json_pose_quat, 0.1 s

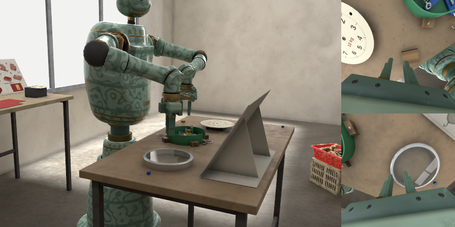R 369 -380 106, -1 0 -100, 55 -83 -1, 27. L 323 93 83, 0 1 -100, -90 -43 0, 29. Base. Camera 707 -1672 458, -25 95 -21, 97 26 2
{"right": {"position": [0.369, -0.380, 0.106], "rotation": [0.003, -0.957, -0.290, 0.004], "gripper": 0.027}, "left": {"position": [0.323, 0.093, 0.083], "rotation": [0.002, -0.844, 0.536, 0.001], "gripper": 0.029}, "base": [0.000, 0.000, 0.000]}

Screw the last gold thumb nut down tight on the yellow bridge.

{"left": {"position": [0.311, 0.130, 0.082], "rotation": [0.006, -0.933, 0.361, 0.003]}}
